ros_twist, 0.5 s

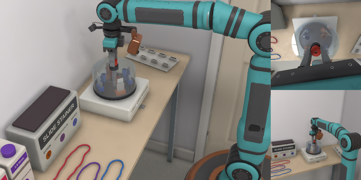R 629 -128 202, 0 -1 -100, -2 -100 1, 30. Camera 343 1014 943, 14 -79 -60, -99 -17 0

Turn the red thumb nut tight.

twist: {linear: {x: 0.000, y: -0.001, z: 0.000}, angular: {x: 0.00, y: 0.00, z: -0.01}}
gripper: {position: 0.044}
